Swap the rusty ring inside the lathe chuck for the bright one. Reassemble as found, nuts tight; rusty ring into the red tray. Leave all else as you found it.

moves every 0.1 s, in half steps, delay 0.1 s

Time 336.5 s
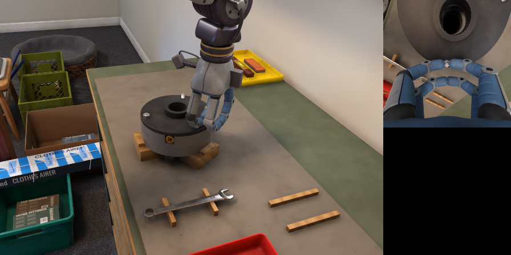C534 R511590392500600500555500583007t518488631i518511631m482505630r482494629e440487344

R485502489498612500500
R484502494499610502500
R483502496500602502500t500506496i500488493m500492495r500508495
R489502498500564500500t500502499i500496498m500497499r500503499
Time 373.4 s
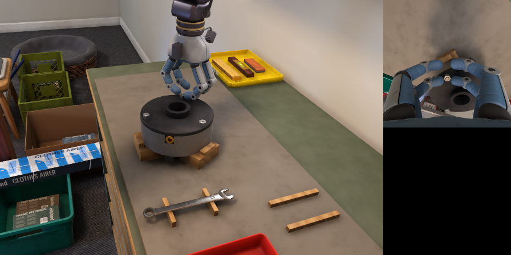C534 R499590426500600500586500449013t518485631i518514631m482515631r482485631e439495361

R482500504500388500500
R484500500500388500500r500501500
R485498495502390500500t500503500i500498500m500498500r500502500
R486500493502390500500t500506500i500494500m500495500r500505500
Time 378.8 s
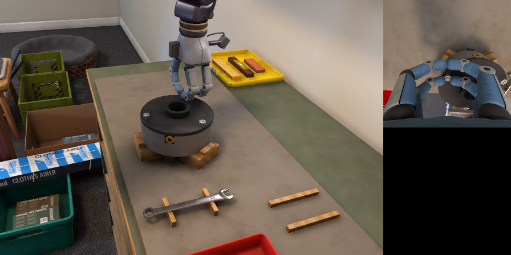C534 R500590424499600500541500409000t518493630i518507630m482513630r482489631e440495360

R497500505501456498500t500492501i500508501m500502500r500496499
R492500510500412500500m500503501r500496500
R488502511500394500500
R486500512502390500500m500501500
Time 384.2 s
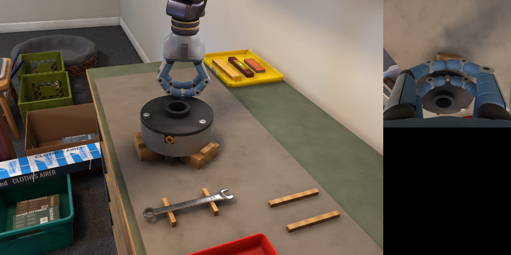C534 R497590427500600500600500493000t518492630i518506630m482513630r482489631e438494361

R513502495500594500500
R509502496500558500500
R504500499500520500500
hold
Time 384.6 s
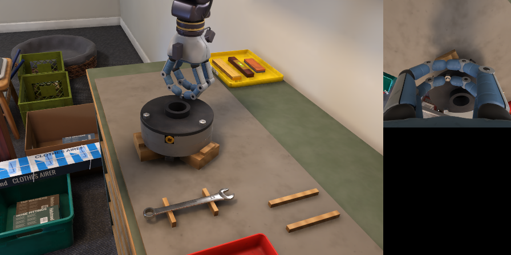C534 R499590426500600500581500442000t518492630i518506630m482513631r482488631e439495361

R500500500
hold
hold
hold
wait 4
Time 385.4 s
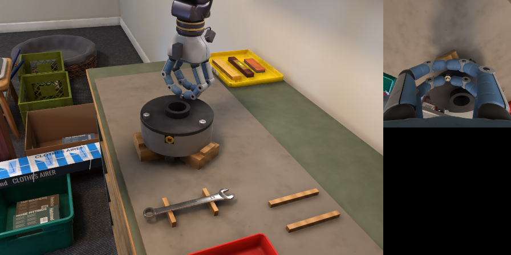C534 R499590426500600500581500442000t518492630i518506630m482514631r482488631e439495361

hold
hold
hold
hold
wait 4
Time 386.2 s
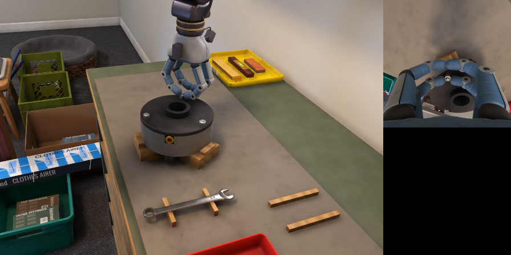C534 R499590426500600500581500442000t518492630i518506630m482514631r482488631e439495361

hold
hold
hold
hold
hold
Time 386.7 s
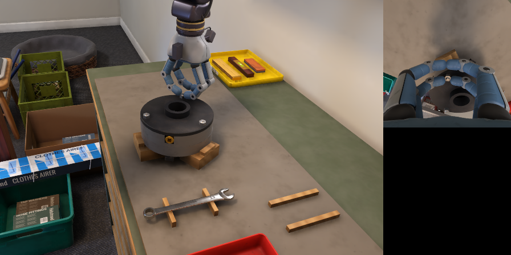C534 R499590426500600500581500442000t518492630i518506630m482514631r482488631e439495361

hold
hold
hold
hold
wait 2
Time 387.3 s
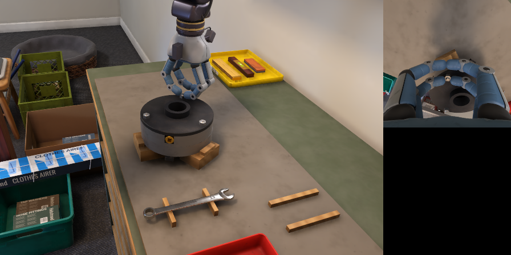C534 R499590426500600500581500442000t518492630i518506630m482514631r482488631e439495361

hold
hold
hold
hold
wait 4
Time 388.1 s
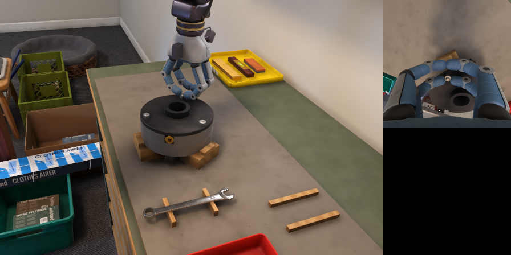C534 R499590426500600500581500442000t518492630i518506630m482514631r482488631e439495361

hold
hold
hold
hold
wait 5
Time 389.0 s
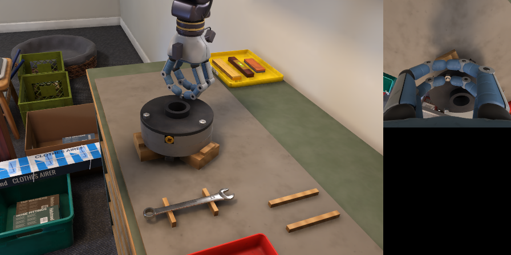C534 R499590426500600500581500442000t518492630i518506630m482514631r482488631e439495361

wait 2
Ri500500499r500504498
Rt500496500i500504500m500500499r500501498
Rt500491502i500509501m500503500r500496499
Rt500490501i500511501m500504500r500494499
Rr500494500
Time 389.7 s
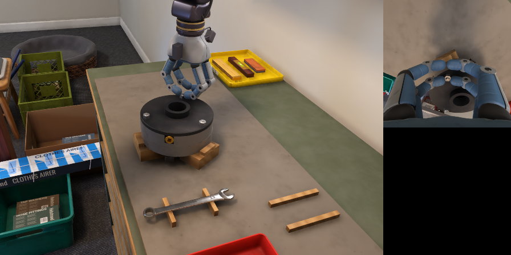C534 R499590426500600500581500442005t518489630i518509630m482514630r482488631e439495361

hold
R500498500
R500488498500498500500m500501500
R499476496500496500500
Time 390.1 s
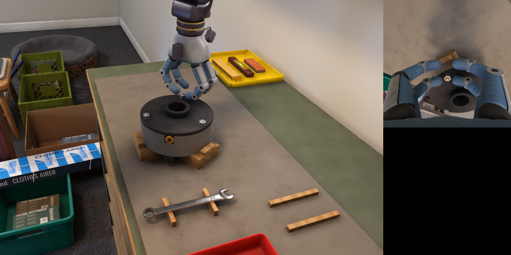C534 R499590426500600500581500442020t518482631i518518630m482517631r482482631e439495361

R500472490500490500500
R500474482500482500500
R498480467500468500500
R495488454500454500500
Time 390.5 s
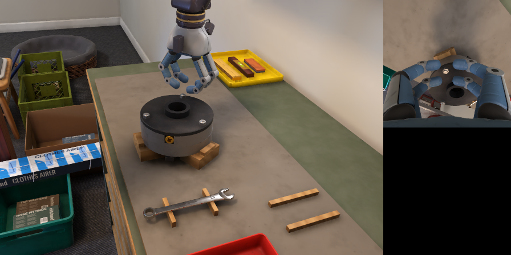C534 R499584423500600500586500449020t518482631i518518630m482518631r482482631e438492358

R495492437500438500500
R494492425500426500500
R495492427500428500500
R496494439500438500500
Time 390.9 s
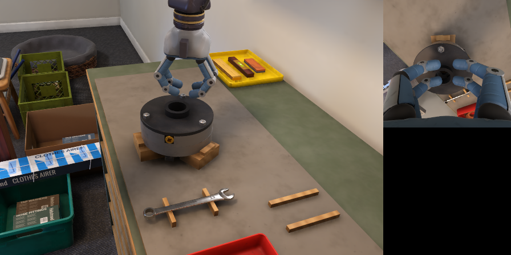C534 R498582410500600500600500491020t518482631i518518630m482518631r482482631e434486349

R498496457498456500500
R498498474498474500500
R499500488500488500500
R499500496500496500500
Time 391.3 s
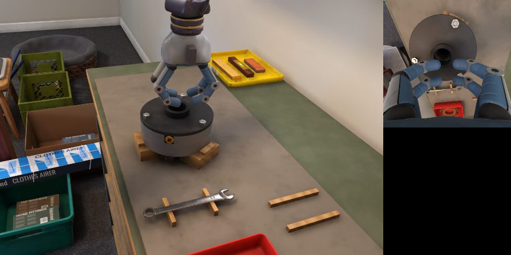C534 R497581400500600500597500526020t518482631i518518630m482518631r482482631e431483344

hold
hold
hold
Rt500494506i500506506m500506506r500494506
Rt500478515i500524515m500523515r500477515
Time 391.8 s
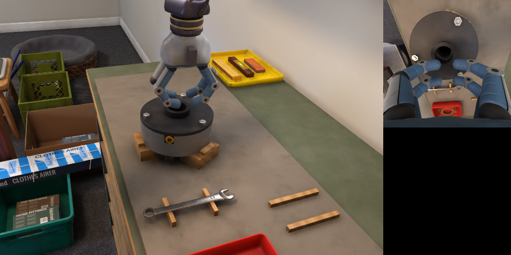C534 R497581400500600500596500527020t518482631i518518630m482518631r482482631e431483343

Rt500457517i500543517m500543517r500457517
Rt500455510i500548510m500548510r500452510
Ri500534502
Rt500483498i500518498m500518498r500483498
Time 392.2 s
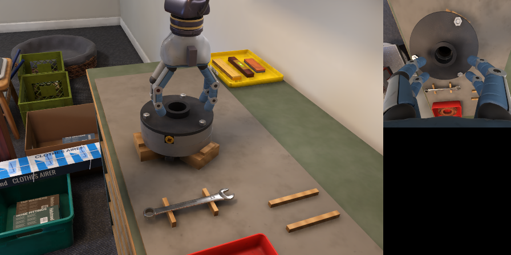C534 R497581400500600500596500527098t518443649i518556649m482556649r482443649e431483343

Rm500506498r500494498
Ri500502499
R500500498500498500500t500504499i500499499m500499499r500501499
R500500492500490500500t500508500i500495500m500495500r500505500
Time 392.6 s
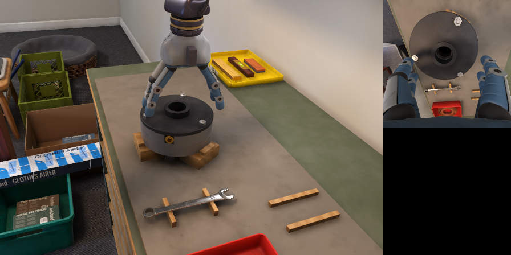C534 R497581400500600500596500527126t518426647i518574647m482574647r482427647e431483343

R499502480500480500500t500511500i500492500m500492500r500508500
R498504459500460500500t500511500i500490500m500490500r500510500
R496506439500440500500i500489500m500490500r500510500
R494510421500422500500t500506500i500489500m500489500r500510500
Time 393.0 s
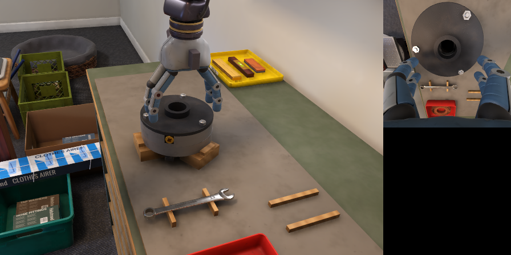C534 R497582395500600500590500544112t518438647i518566647m482565647r482435647e430482341

R493512409500410500500t500504500i500489500m500489500r500511500
R493512403500402500500t500504500i500489500m500489500r500511500
R493512403500402500500t500505500i500489500m500489500r500511500
R492510407500406500500t500507500i500488500m500489500r500511500
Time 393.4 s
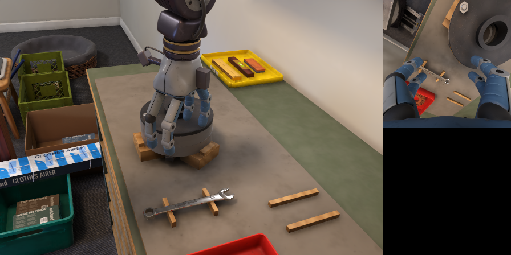C534 R495584376500600500545500589092t518445647i518552647m482552647r482448647e425478331

R494510415500414500500t500508500i500488500m500489500r500512500
R496512433500432500500t500508500i500488500m500489500r500512500
R497518451498450500500t500508500i500489500m500488500r500512500
R496530466498464500500t500508500i500488500m500488500r500512500
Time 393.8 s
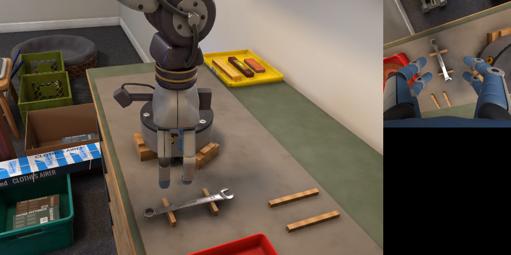C534 R494587358500600501484499599069t518453647i518539647m482540647r482461647e421475324

R497540478500476500500t500508500i500495500m500494500r500505500
R499542488500488500500t500509500i500495500m500495500r500505500
R501536494498494500500t500510500i500497500m500496500r500503500
R501520498t500504500i500498500m500498500r500502500
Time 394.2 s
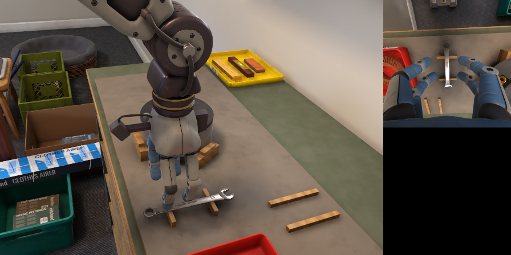C534 R493594352500600500465499594050t518463647i518530647m482530647r482470647e424476323

R500506500t500504499i500491498m500491498r500509498
Ri500499500m500499500r500501500
Ri500499500m500499500r500501500
Rt500506499i500496499m500495499r500505499
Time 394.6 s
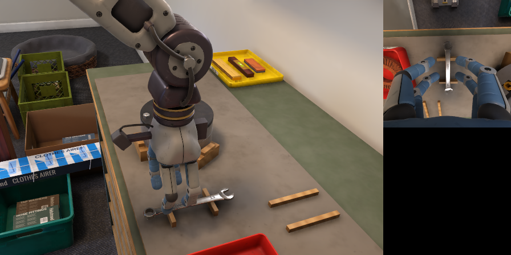C534 R494597352499600500464500593038t518470646i518523646m482524646r482476646e425476324

Rt500501500i500502500m500502500r500498500
Ri500502500m500502500r500499500
Rt500500501r500496501
R500502500
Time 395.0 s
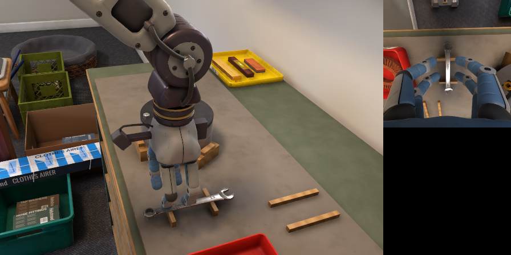C534 R493597352499600500464500593036t518472646i518525646m482524646r482476646e425476324

R498510500
R496522501
R494534501
R494540501501500498500
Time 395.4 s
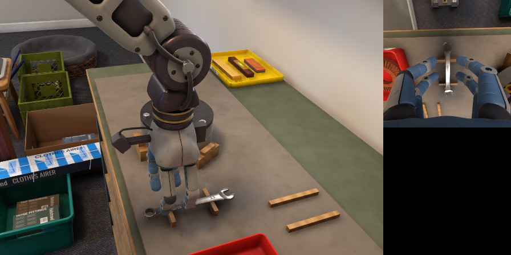C534 R493599352499600500464500593037t518473647i518526646m482526646r482474647e426477325

R496534499
R498524499500500500500t500502500i500499500m500499500r500502500
R500512500500502500500t500505500i500496500m500495500r500505500
R502502500500504500500t500505500
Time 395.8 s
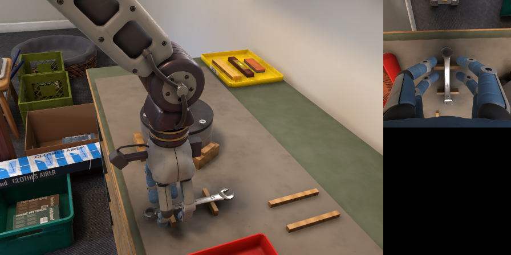C534 R492607352500600500464500593037t518474647i518526646m482526646r482474647e430478326

R500498500t500505500i500496500r500505500
R500500500500500500500t500505500i500496500m500496500r500505500
Rt500505500i500496500m500496500r500505500
Rt500505500i500496500m500496500r500506500
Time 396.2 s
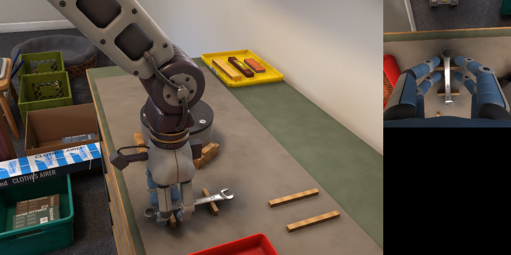C534 R492607352500600500465500594026t518480647i518521646m482521646r482480647e430478326

R500500500500498500500t500505500i500496500m500496500r500506500
Rt500505500i500496500m500496500r500506500
Rt500505500i500496500m500496500r500506500
Rt500505500i500496500m500496500r500506500
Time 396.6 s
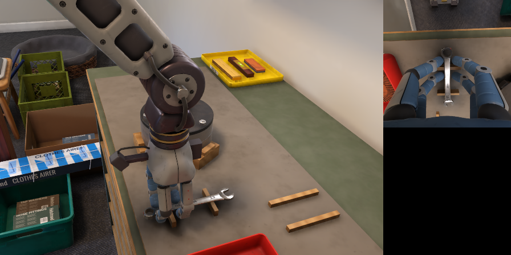C534 R492607352500600500465500594015t518486647i518517646m482516646r482486647e430478326

R500500500500498500500t500505500i500501500m500495500r500501499
Rt500504498i500494498m500494498r500507497
Rt500510495i500483493m500484493r500517492
Rt500515491i500473487m500476487r500526486
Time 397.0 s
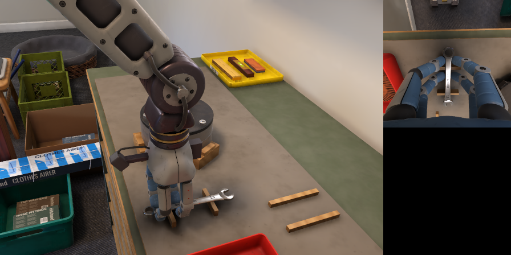C534 R492607352500600500464500593011t518490647i518517647m482514647r482488647e430478326

Rt500517491i500474487m500475487r500527486
Rr500526486
R500498500i500476488
R500486500
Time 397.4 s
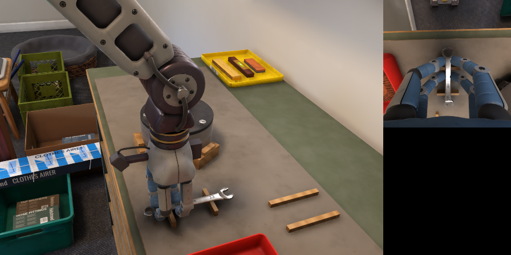C534 R492607352500600500464500593008t518490646i518514646m482513646r482490646e430478326

R498472500500498500500
R495452503500494500500
R491438506500490500500
R483438508500482500500
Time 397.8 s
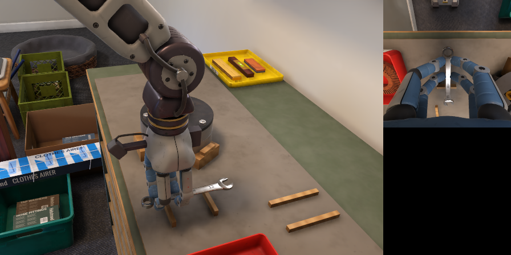C534 R491599353500600500461500592008t518490646i518514646m482513646r482490646e426477325

R476448512500474500500
R467460518500464500500
R456472523500454500500
R445482528500442500500
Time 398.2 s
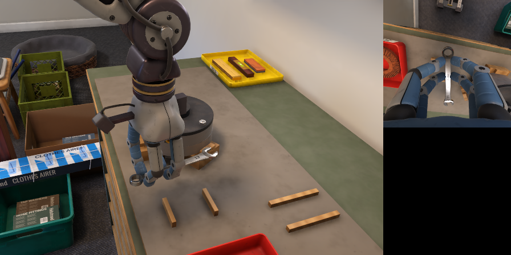C534 R485589356500600500441500581008t518490646i518514646m482513646r482490646e416474322

R438486531500434500500
R441490530500436502500
R448494525500446502500
R463496517502462500500
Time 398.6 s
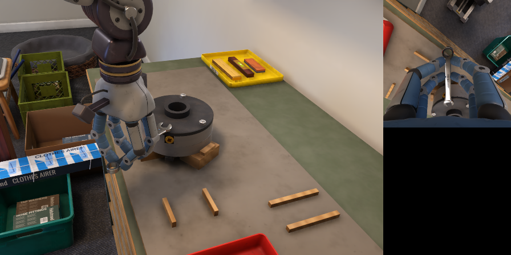C534 R473586362500600499411500545008t518490646i518514646m482513646r482490646e407472320

R478496511502476500500
R491498506
R498500500500498502500
hold
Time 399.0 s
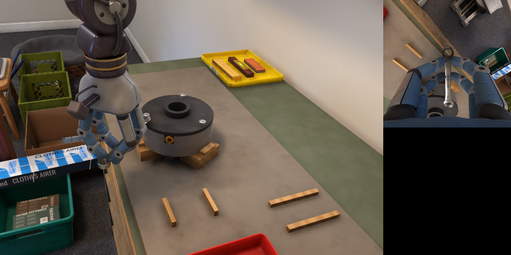C534 R468586364500600500405500531008t518490646i518514646m482513646r482490646e404472318

hold
hold
R504504501500496500500
R508508500500492500500
